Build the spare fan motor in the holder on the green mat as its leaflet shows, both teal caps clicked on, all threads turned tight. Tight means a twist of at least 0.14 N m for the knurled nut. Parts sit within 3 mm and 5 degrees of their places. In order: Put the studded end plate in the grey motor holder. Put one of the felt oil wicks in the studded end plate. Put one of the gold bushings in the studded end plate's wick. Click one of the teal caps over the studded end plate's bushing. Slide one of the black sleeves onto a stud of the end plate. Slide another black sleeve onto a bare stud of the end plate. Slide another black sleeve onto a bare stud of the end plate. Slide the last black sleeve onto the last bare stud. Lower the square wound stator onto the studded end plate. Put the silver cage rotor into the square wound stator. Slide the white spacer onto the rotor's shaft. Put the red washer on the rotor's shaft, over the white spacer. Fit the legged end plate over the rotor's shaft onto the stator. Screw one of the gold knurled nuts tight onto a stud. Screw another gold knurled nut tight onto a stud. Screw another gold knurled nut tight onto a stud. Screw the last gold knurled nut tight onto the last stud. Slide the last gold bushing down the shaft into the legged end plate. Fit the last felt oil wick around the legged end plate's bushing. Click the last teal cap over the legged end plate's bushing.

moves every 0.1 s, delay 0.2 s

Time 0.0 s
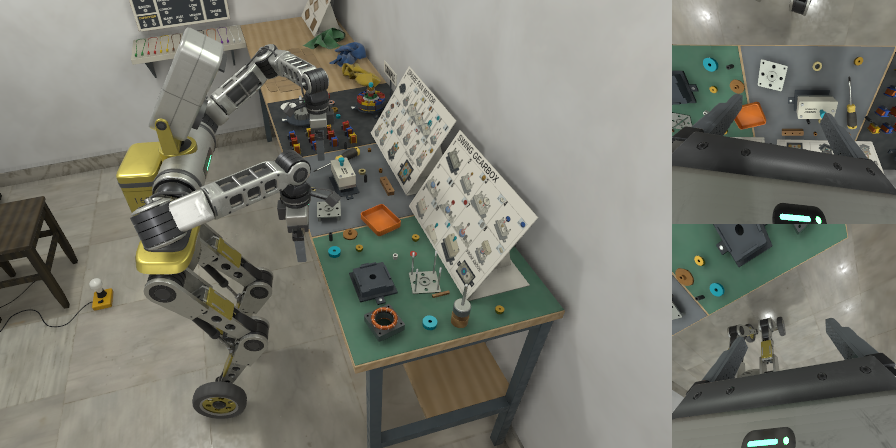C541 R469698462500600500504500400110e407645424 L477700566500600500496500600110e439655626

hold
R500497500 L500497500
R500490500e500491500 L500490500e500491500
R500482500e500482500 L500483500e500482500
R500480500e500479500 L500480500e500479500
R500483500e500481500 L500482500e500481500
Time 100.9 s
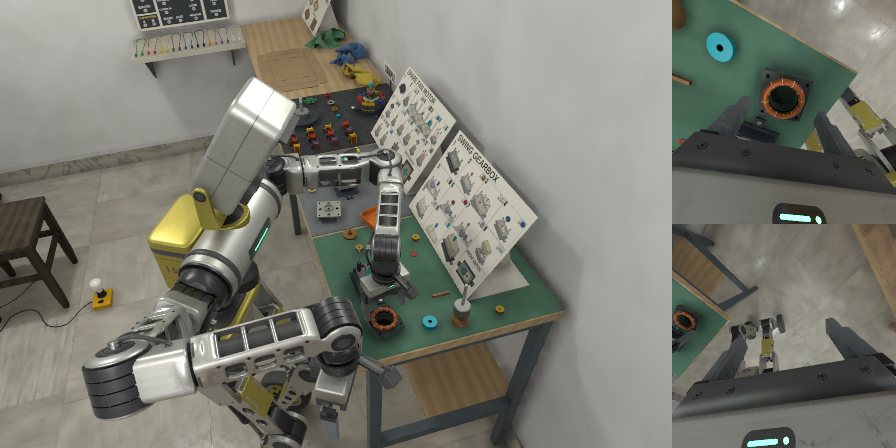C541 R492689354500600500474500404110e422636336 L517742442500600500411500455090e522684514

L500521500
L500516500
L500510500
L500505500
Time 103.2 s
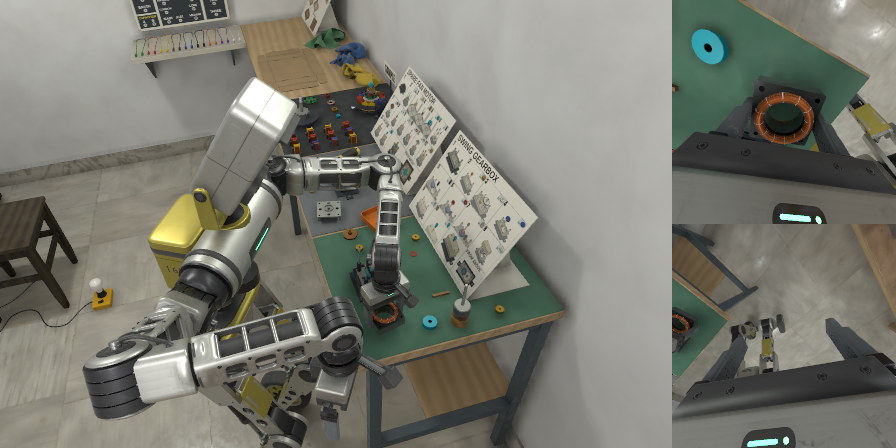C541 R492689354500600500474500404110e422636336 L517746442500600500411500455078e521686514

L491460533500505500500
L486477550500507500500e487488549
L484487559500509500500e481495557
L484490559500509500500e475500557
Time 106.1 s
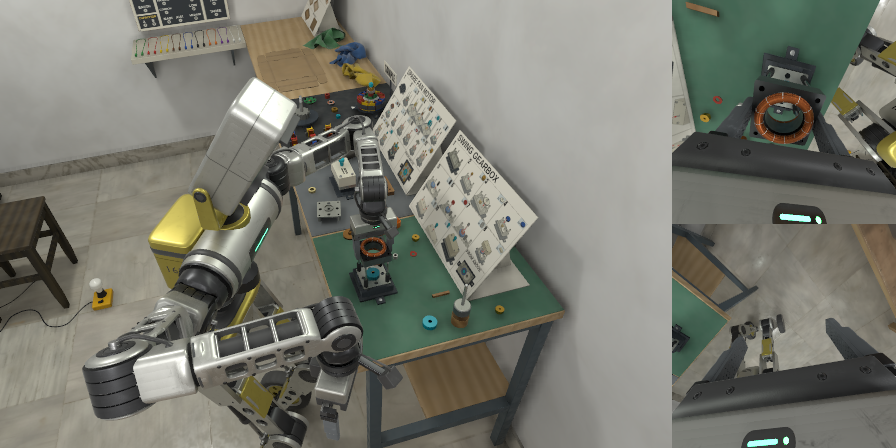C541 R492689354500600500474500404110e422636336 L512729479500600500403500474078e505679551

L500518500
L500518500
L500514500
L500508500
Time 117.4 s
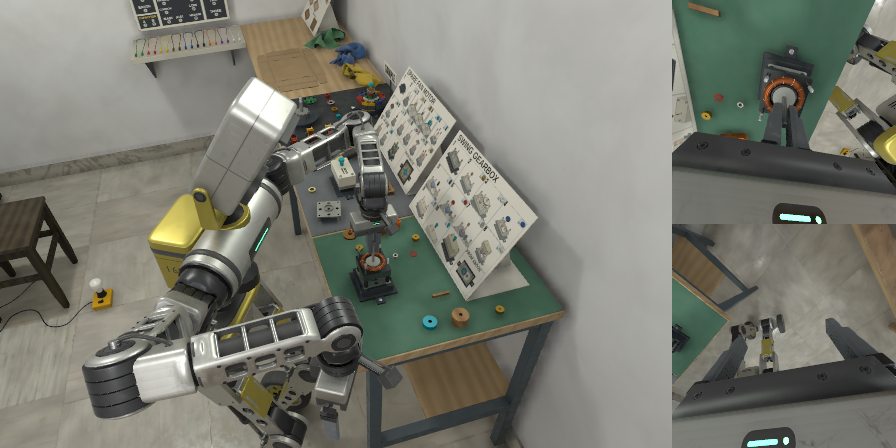C541 R492689354500600500474500404110e422636336 L512726480499600500403499474008e505675551

hold
hold
L500500500500500500510
L500500500500500500508
hold
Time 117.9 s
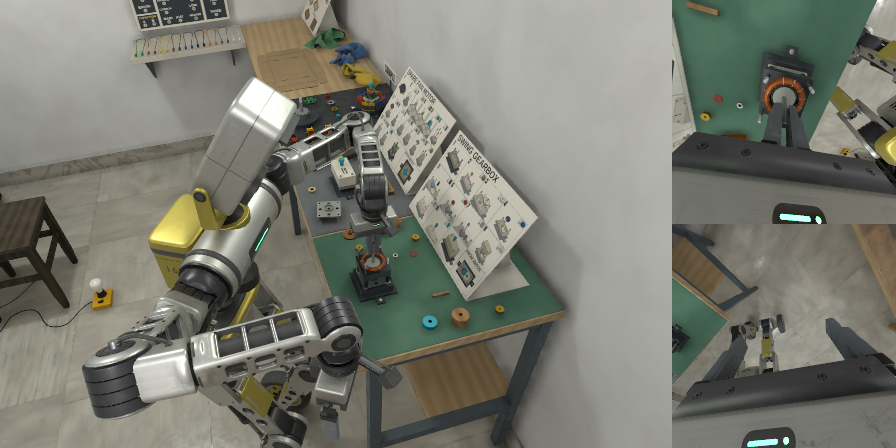C541 R492689354500600500474500404110e422636336 L512727480499600500403499474008e505676552

hold
hold
hold
L499491504500500500511
L499484511
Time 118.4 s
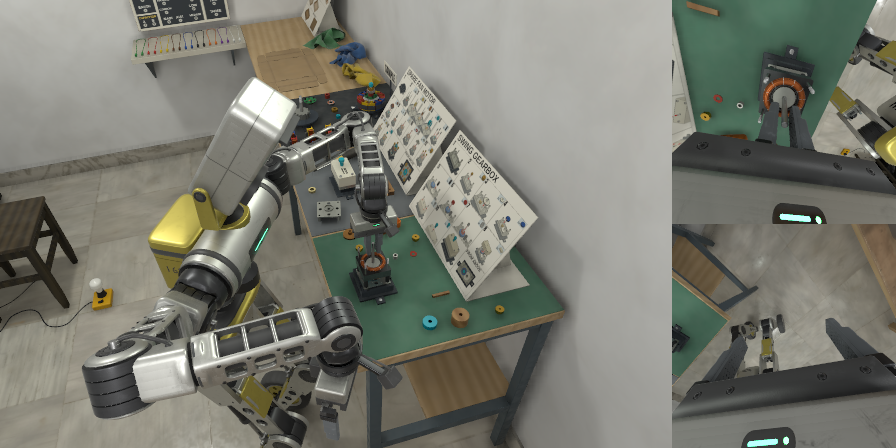C541 R492689354500600500474500404110e422636336 L512727480500600500403499474016e505676552

L500492528
L504506543
L517516544
L531522536
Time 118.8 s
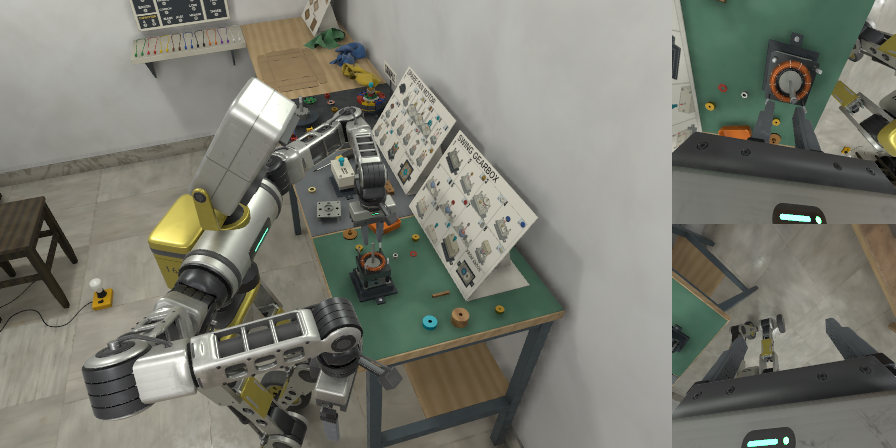C541 R492689354500600500474500404110e422636336 L512723488500600500403500474027e500675557

L539526524
L538527514
L525530506e507503496
L510531502
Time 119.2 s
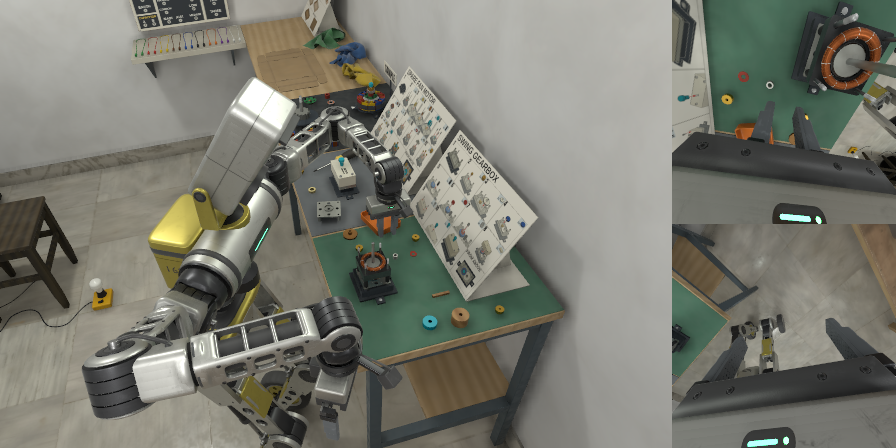C541 R492689354500600500474500404110e422636336 L525733503499600500403499474027e489679566

L503523500
L500515499
L500507499
hold
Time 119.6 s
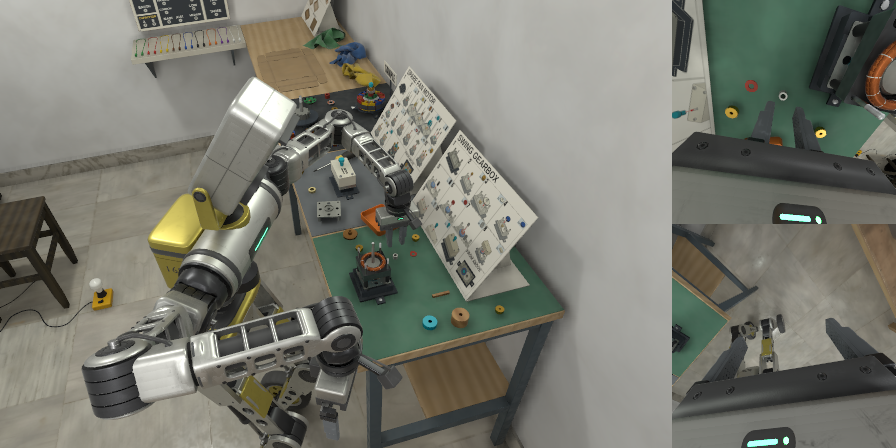C541 R492689354500600500474500404110e422635336 L530745504499600500403499474027e491681564

L500500500
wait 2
L500509500
L501518500
L501522500
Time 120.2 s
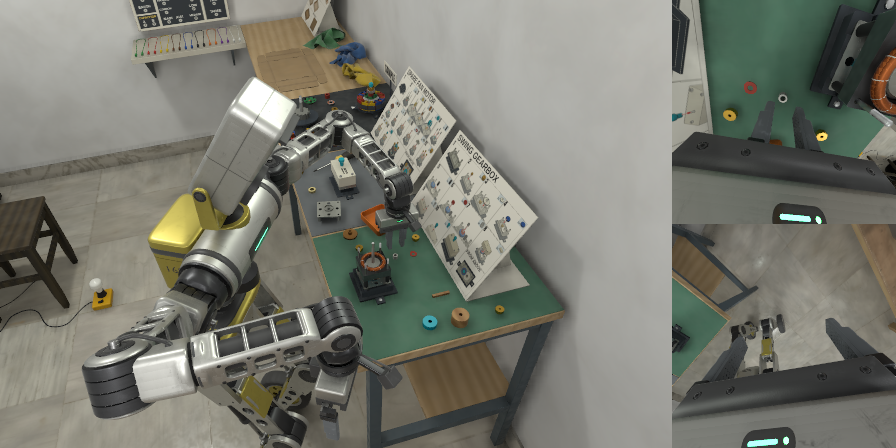C541 R492689354500600500474500404110e422635336 L530746504500600500403500474027e491681564

L501521500500500499500
L501516500
L500509500
L500504500
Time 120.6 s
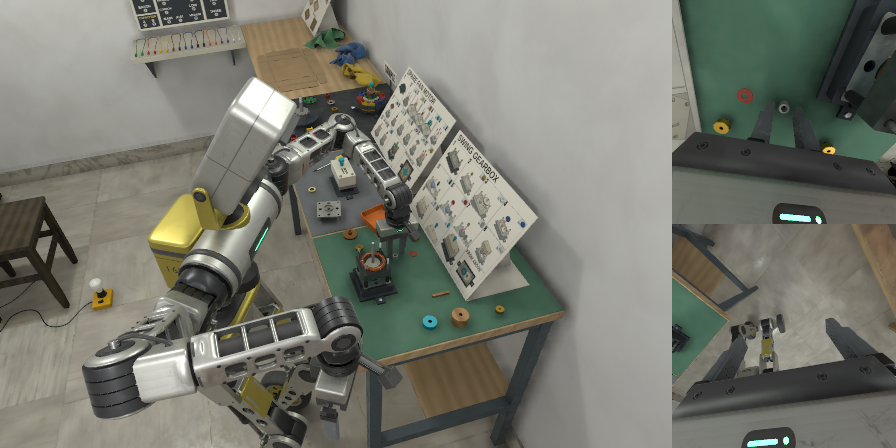C541 R492689354500600500474500404110e422635336 L530755504500600500403500474027e492684563

hold
hold
hold
L500500500500500500473
hold
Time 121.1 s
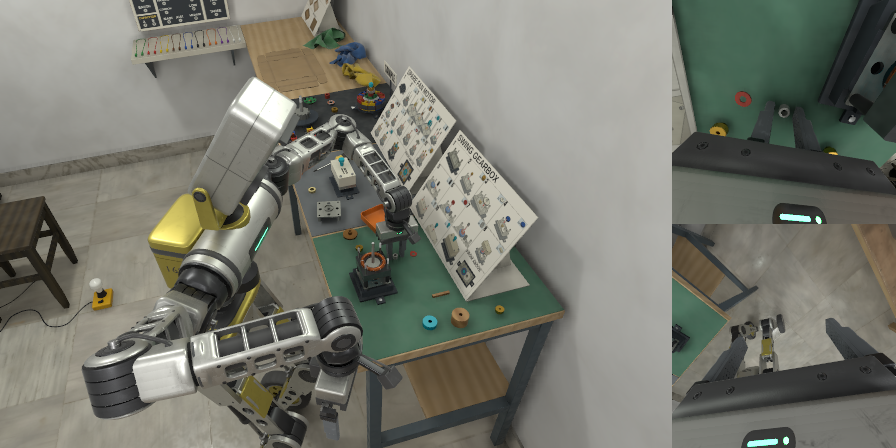C541 R492689354500600500474500404110e422635336 L530757504500600500403500474027e493685563

hold
hold
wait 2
L500491500
L500479500
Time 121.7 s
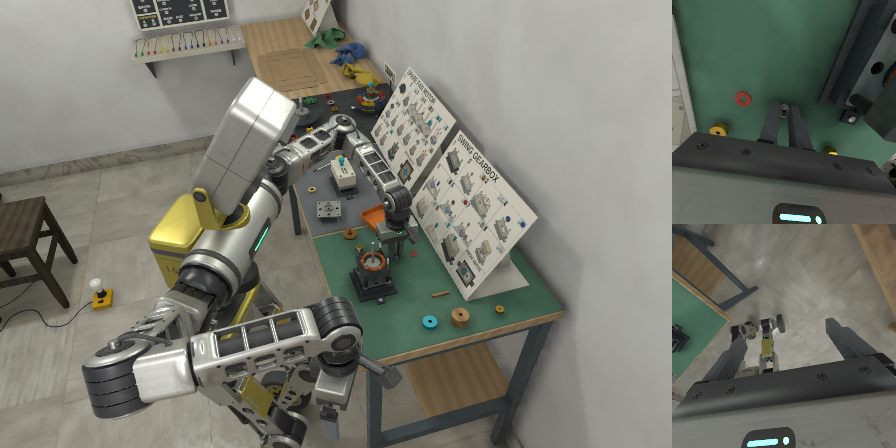C541 R492689354500600500474500404110e422635336 L530757504500600500403500474014e493685563

L500464500
L498454498
L493450492
L487451483
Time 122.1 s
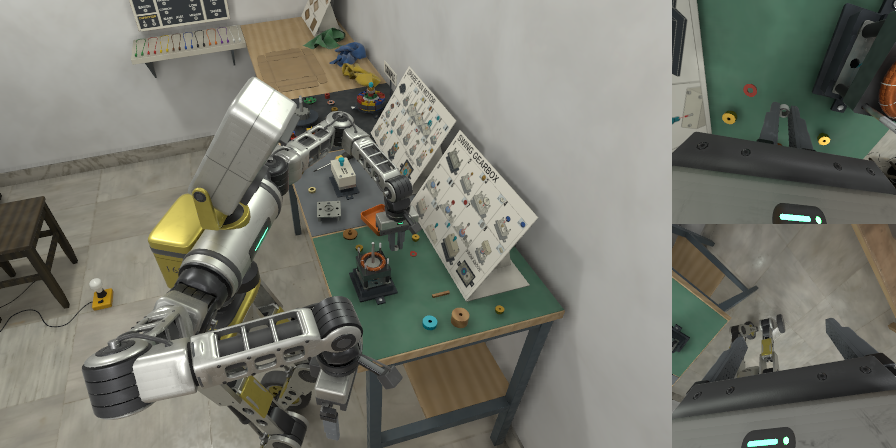C541 R492689354500600500474500404110e422635336 L530745504501600500403501474014e492682564

L481456475e513485488
L477460470
L475462468
L475464468
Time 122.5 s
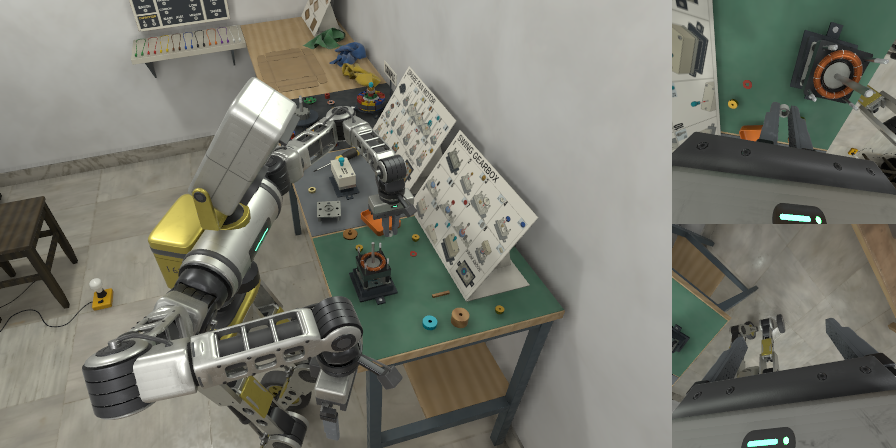C541 R492689354500600500474500404110e422636336 L525727497501600500403501474014e494677562

L477469471
L481476476
L489491486
L497503496
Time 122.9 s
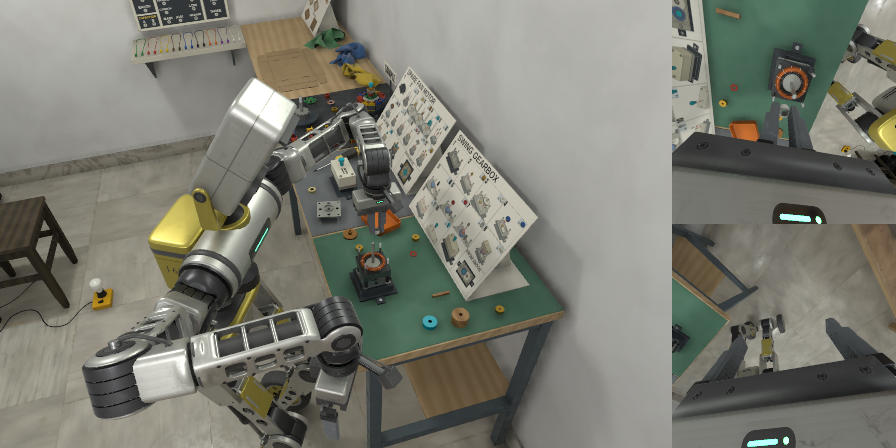C541 R492689354500600500474500404110e422636336 L514710482501600500403501474014e503670553

L500506500
hold
hold
hold
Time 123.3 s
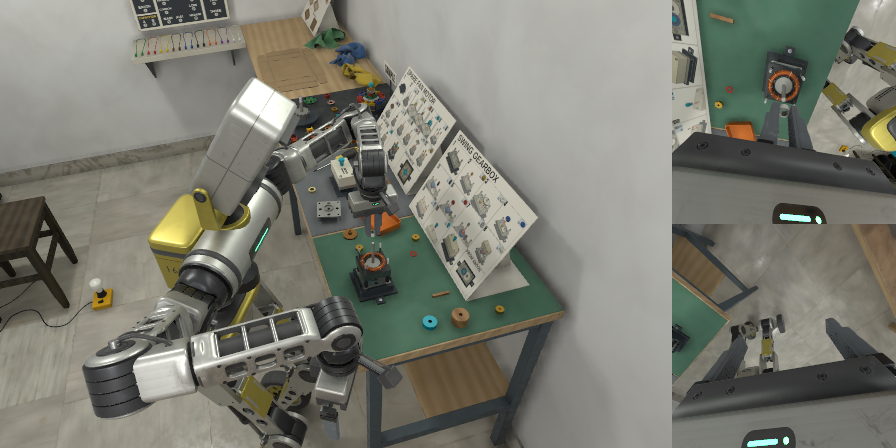C541 R492689354500600500474500404110e422636336 L512710480500600500403500474014e505669550

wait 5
L501504500
L501509499
L500511499
L500511500
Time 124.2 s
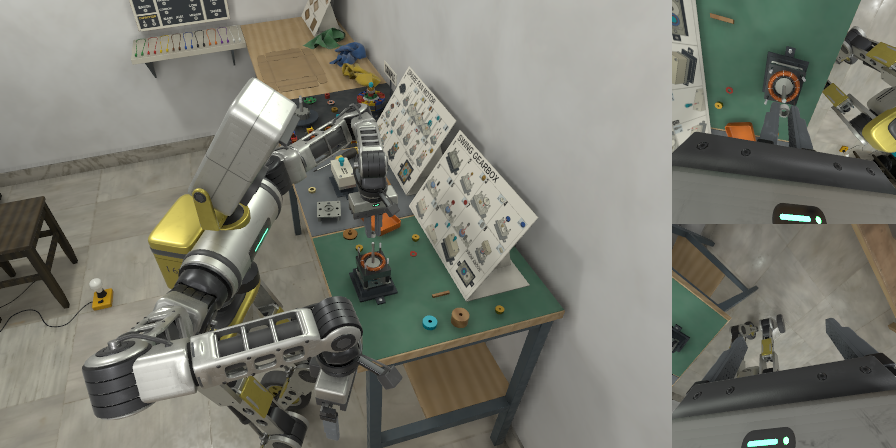C541 R492689354500600500474500404110e422636336 L512711479500600500403500474014e505669550

L501509500
L501507500
L500505500
L500504500
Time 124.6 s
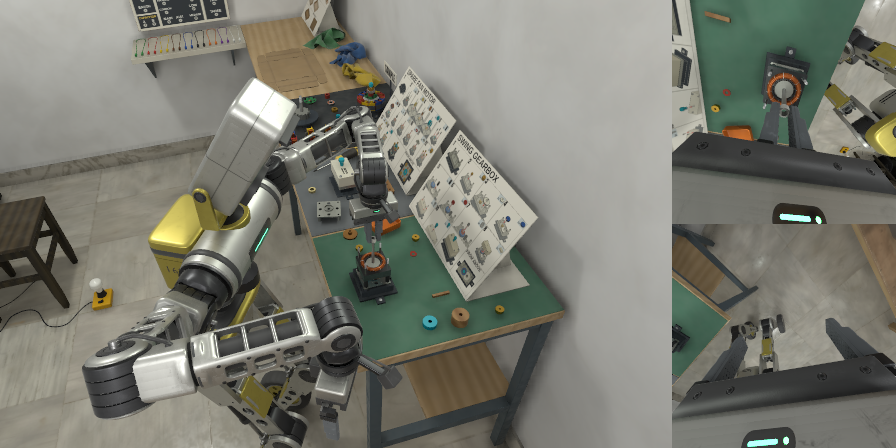C541 R492689354500600500474500404110e422636336 L512715479500600500403500474014e506671550

L500503500
hold
hold
hold
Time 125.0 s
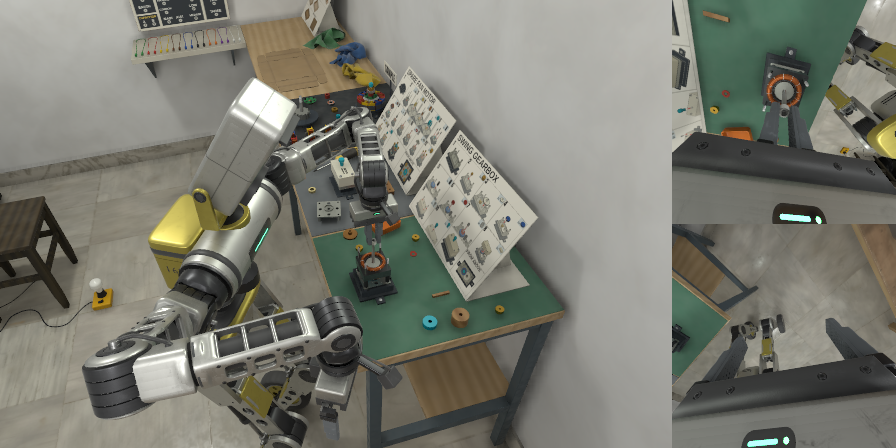C541 R492689354500600500474500404110e422636336 L512717479500600500403500474014e506672550

L500508500
L500517500
L500524500
L500527500e499507502
L500526500
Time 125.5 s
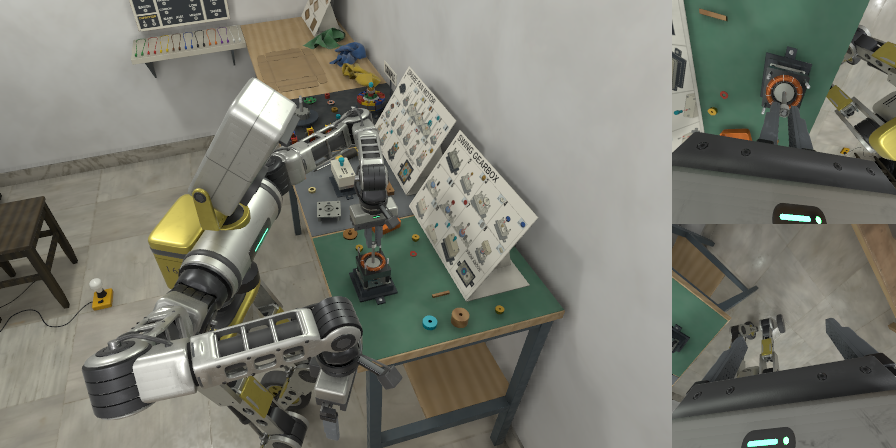C541 R492689354500600500474500404110e422636336 L512721479500600500403500474014e506674551

L500522500
L500517500
L500510500
L500504500
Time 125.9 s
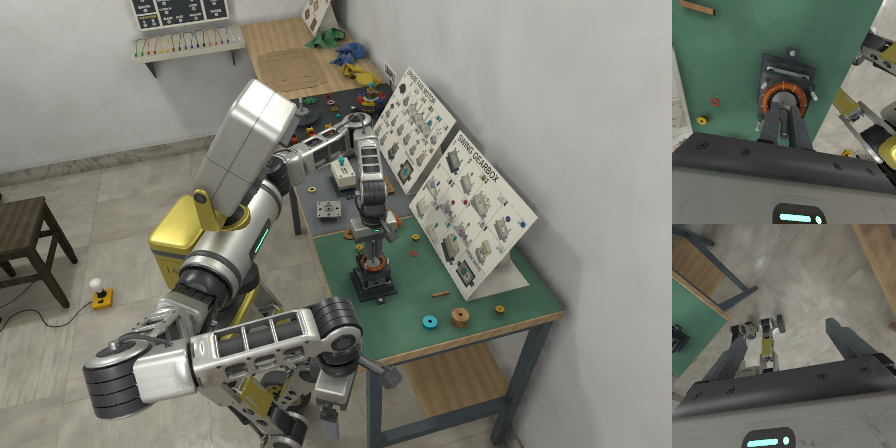C541 R492689354500600500474500404110e422636337 L512732479500600500403500474014e505677551

hold
hold
L500500500500500500510
L500500500500500500505
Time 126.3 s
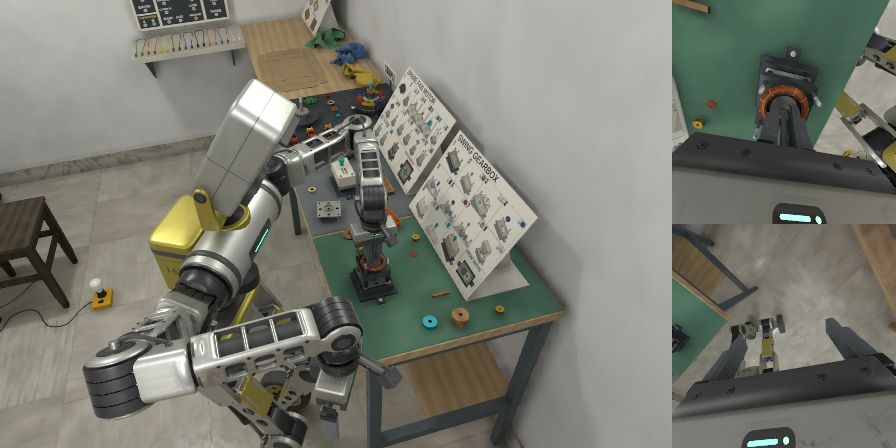C541 R492689354500600500474500404110e422636337 L512735479500600500403500474014e505678551

hold
hold
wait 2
L500489500500500500515
L500477502
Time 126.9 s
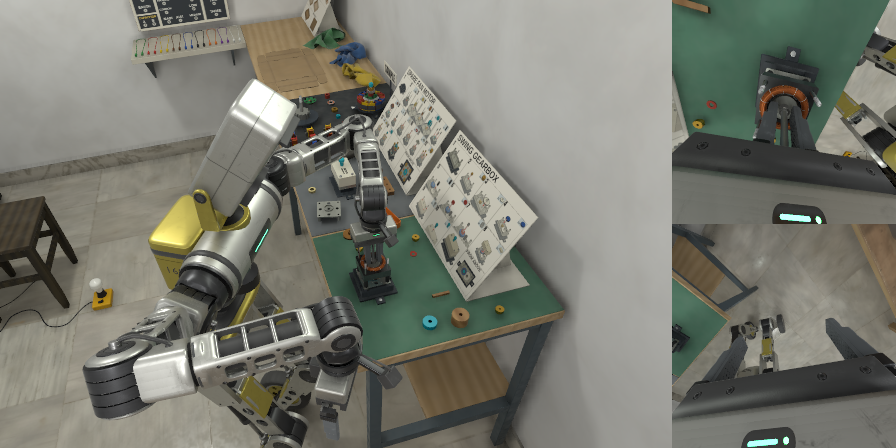C541 R492689354500600500474500404110e422636337 L512735479500600500403500474019e505678551

L500468510
L501468521
L505491535
L511518543
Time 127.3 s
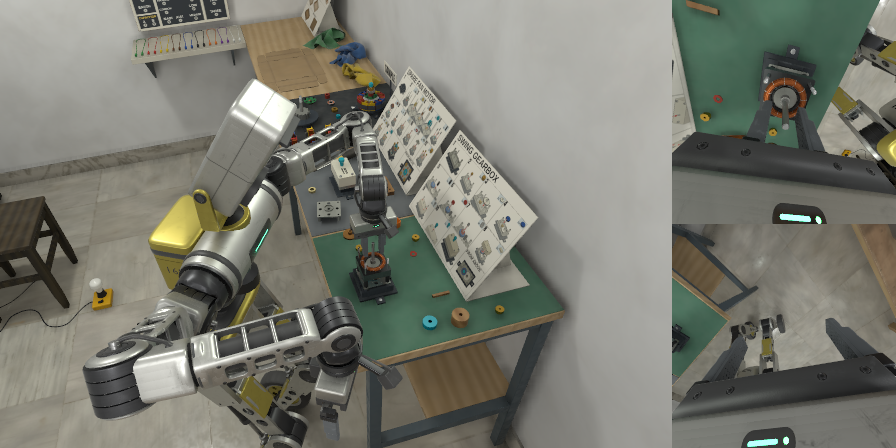C541 R492689354500600500474500404110e422636337 L512728480500600500403500474034e504675553

L524531539
L538531529e487506510
L547531521
L550530515
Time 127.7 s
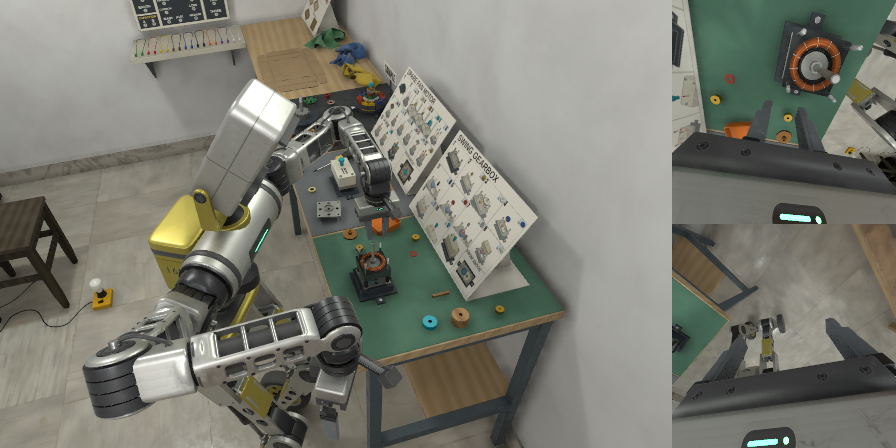C541 R492689354500600500474500404110e422636337 L518729498500600500403500474034e491678565

L546527511
L539523508
L523518505
L508513501
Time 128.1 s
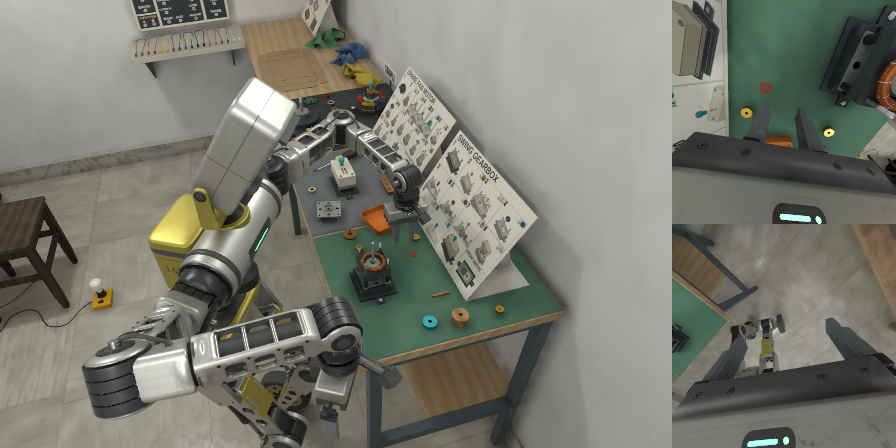C541 R492689354500600500474500404110e422636336 L538742506499600500403499474034e494681562

L502506499
L501502499
L501500499500500500500
L500500499
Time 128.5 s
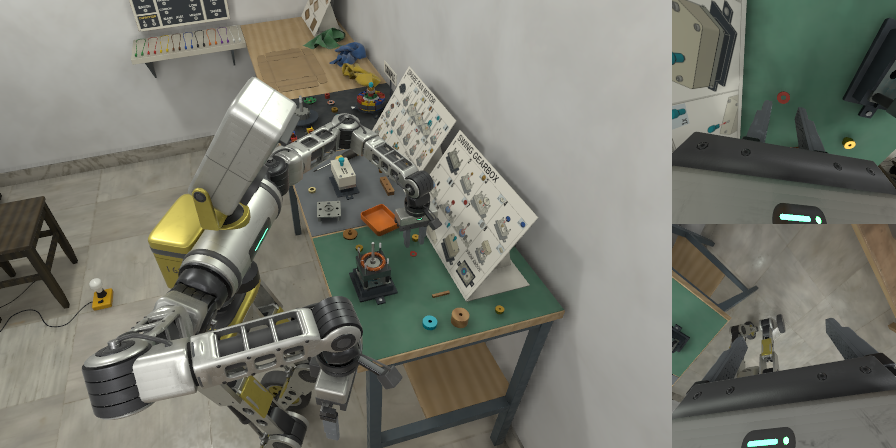C541 R492689354500600500474500404110e422636336 L544748507500600500403500474034e496683561

hold
hold
L500509500
L500517500
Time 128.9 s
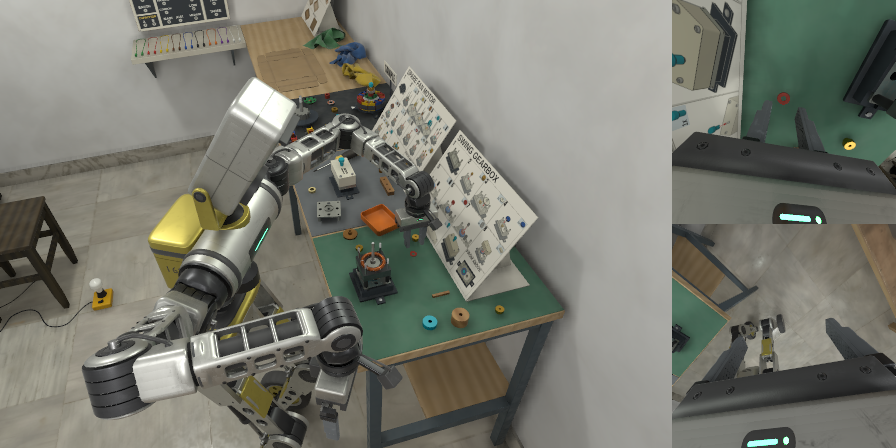C541 R492689354500600500474500404110e422636336 L544748507500600500403500474034e496683560

L500521500
L500520500
L500515500
L500510500
